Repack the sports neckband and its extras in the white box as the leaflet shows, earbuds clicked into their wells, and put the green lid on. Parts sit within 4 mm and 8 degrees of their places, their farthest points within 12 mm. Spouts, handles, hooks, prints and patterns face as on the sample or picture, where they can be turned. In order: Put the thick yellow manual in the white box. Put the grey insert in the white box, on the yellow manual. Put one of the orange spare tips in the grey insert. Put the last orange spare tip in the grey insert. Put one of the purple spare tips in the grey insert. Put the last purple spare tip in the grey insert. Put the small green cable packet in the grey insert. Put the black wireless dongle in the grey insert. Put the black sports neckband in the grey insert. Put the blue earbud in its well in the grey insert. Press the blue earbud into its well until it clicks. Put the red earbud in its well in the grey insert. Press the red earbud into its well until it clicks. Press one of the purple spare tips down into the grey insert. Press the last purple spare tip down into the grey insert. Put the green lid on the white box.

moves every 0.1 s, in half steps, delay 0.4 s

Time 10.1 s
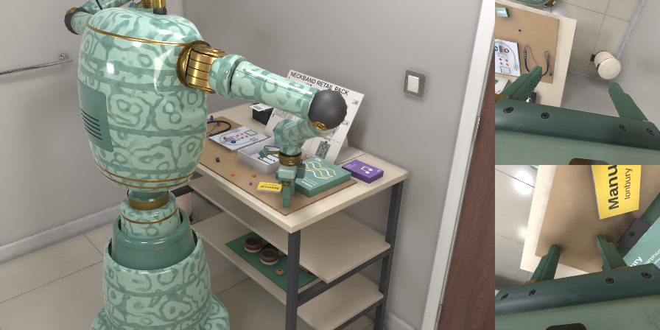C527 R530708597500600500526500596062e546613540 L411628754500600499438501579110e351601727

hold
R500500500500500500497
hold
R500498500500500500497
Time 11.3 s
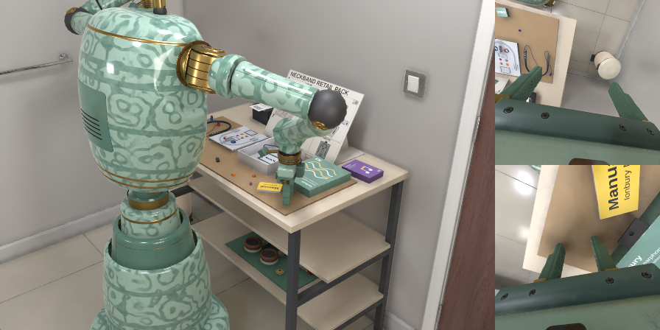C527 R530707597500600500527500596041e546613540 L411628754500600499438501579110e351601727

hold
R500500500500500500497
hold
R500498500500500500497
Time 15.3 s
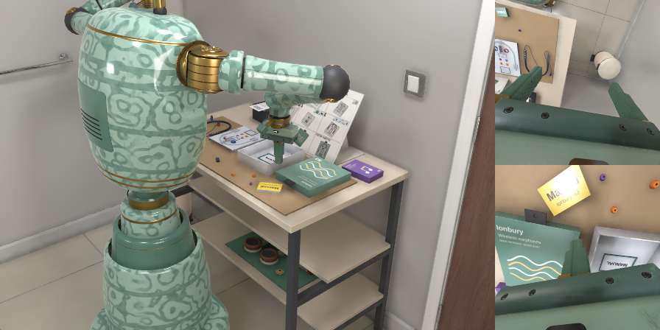C527 R525695636500600500409500541000e554610578 L411628754500600499438501579110e351601727

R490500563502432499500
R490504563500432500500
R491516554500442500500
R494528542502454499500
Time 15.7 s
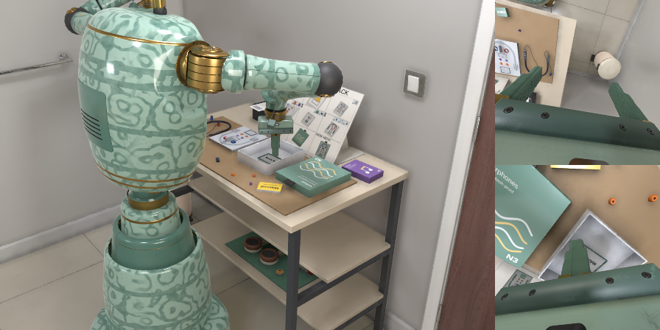C527 R522695652500600499401500485000e551612594 L411628754500600499438501579110e351601727

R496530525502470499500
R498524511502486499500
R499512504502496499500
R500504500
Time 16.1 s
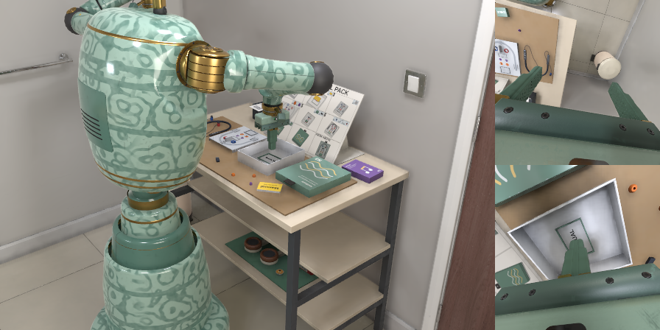C527 R520697664500600499418499442000e546617604 L411628754500600499438501579110e351601727

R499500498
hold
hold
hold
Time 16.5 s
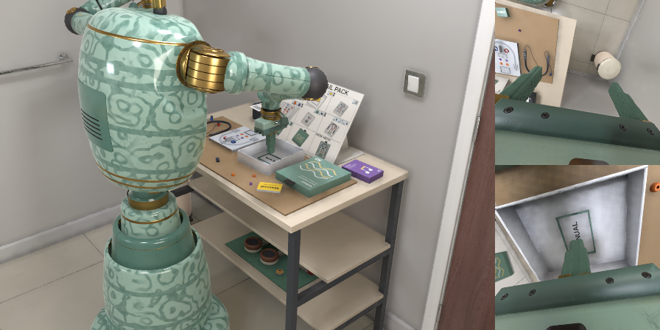C527 R520702667500600500425500434000e545619606 L411628754500600499438501579110e351601727

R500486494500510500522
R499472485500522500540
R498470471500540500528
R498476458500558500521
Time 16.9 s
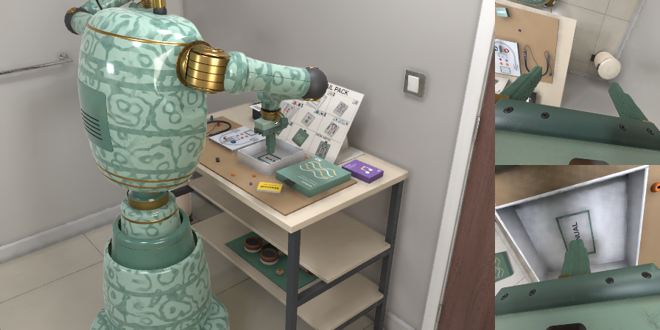C527 R520702667500600500425500434000e545620605 L411628754500600499438501579110e351601727

R497488450500570500500
R498496446500578500500
R497500444500580500500
R496500446501580502500
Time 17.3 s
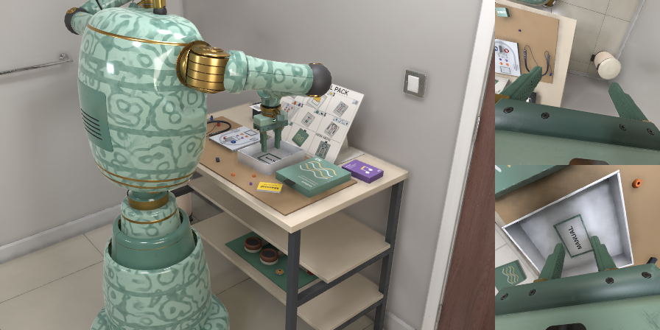C527 R520697662500600500412500453059e547616603 L411628754500600499438501579110e351601727

R496500446501580502500
R497500444500580500500
R497500444498580501500
R495500444500580500500
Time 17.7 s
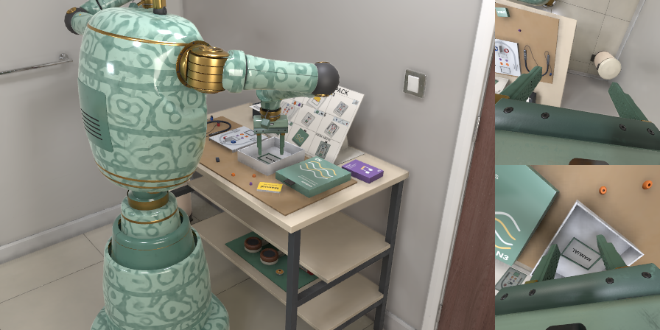C527 R519696651501600500400501508061e550613595 L411628754500600499438501579110e351601727

R496500446500580500500e508490457
R498500446501580502500
R496500446501578502500
R495504444500578500500
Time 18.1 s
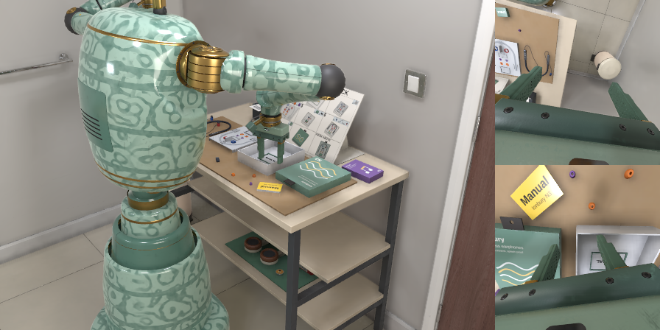C527 R518696639500600500423500563061e553611585 L411628754500600499438501579110e351601727

R497514448500576500500
R495524451500572500500
R497528461500554500500
R499526473500536500500
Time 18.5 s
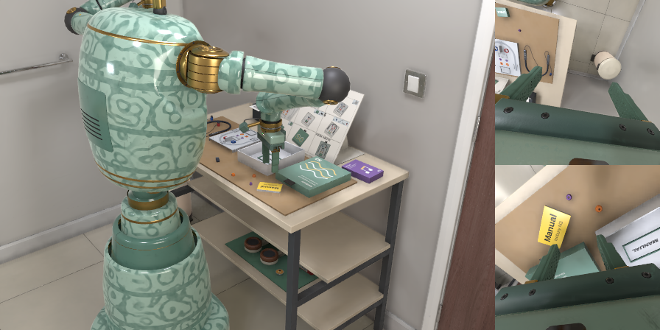C527 R518696626500600500478500598061e554611572 L411628754500600499438501579110e351601727

R500518487500520500500
R501510496
R500504500
hold
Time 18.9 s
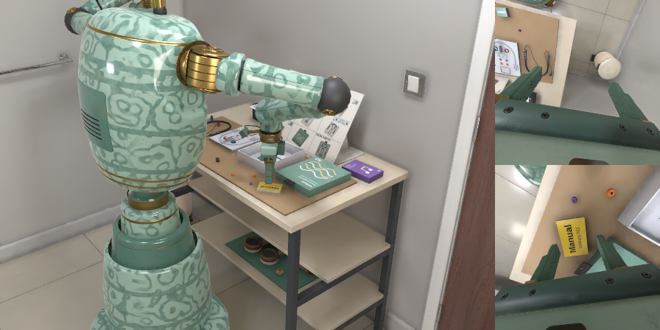C527 R517701618500600500520500598061e553615564 L411628754500600499438501579110e351601727

hold
R499504498
R499510498
R499518498
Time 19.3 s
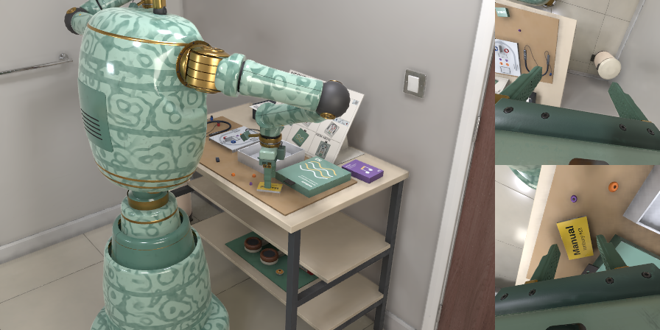C527 R517703617500600500523500597061e553616564 L411628754500600499438501579110e351601727

R500520500500498500500
R500514500
R500506500500500500497
hold
R500500500499500498497
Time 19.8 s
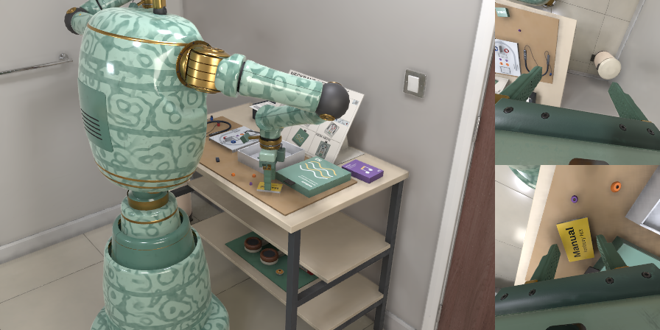C527 R517705617500600500523500597061e552617564 L411628754500600499438501579110e351601727

hold
R500500500500500500497
hold
R499498498500500500497
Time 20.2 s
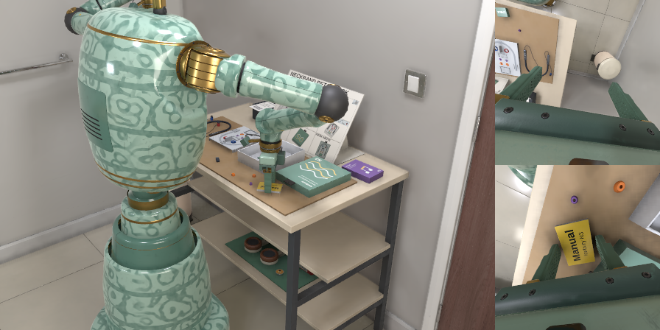C527 R517707617500600500523500597056e552619565 L411628754500600499438501579110e351601727

hold
R500500500500500500497
R500500500
R500500500500500500497
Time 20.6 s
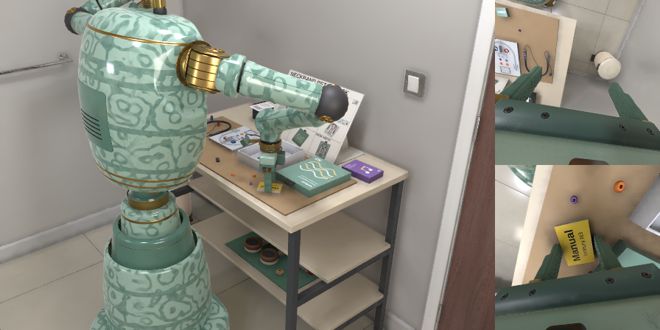C527 R517707617500600500523500597050e552619565 L411628754500600499438501579110e351601727

hold
R500498500
R498486501502498499500
R496470501500494500500
R492450507500482500500
R488440513500466500500e510460516
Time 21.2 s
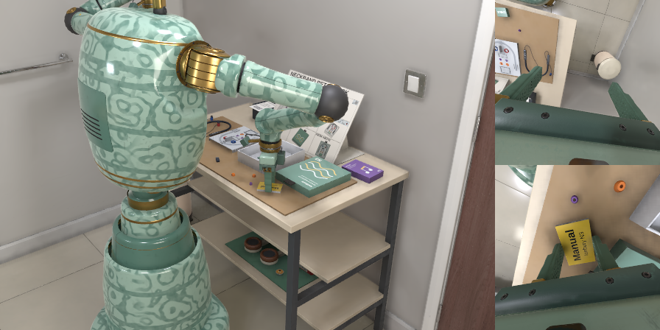C527 R517707617500600499523501597048e552618565 L411628754500600499438501579110e351601727

R484454520500450500500
R481476526498438501500
R483490531498432501500
R484496533500432500500
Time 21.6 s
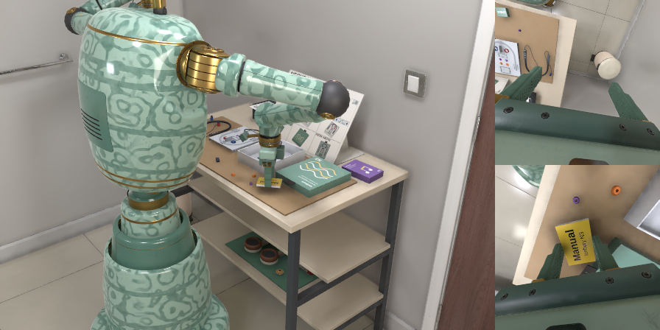C527 R516699618500600500513500599048e553613566 L411628754500600499438501579110e351601727

R487500536500432500500
R492500539500432500500
R495498540500432500500
R496498544500432500500
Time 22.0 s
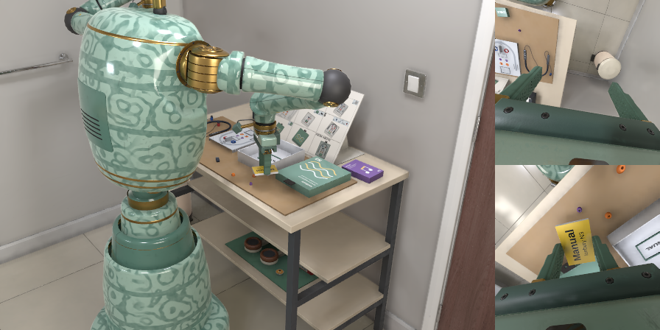C527 R512695624500600500466500594048e554611575 L411628754500600499438501579110e351601727

R499500545500432500500
R504498547500430500500
R507498550500430500500
R510498552500432500500
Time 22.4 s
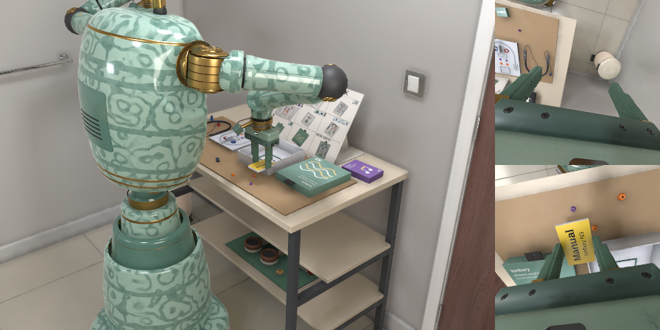C527 R511695633500600500424500565048e553611584 L411628754500600499438501579110e351601727

R513500555500432500500
R516500558500430500500
R519500559500430500500
R521500560500432500500
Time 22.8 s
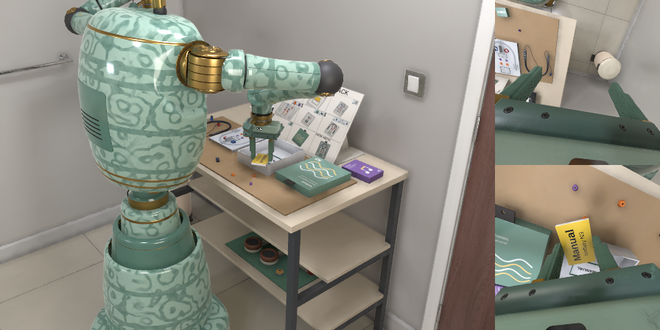C527 R512695642500600500403500525048e552610591 L411628754500600499438501579110e351601727

R523510560499436498500
R521522554499442498500
R516528539502458499500
R510528522502476499500
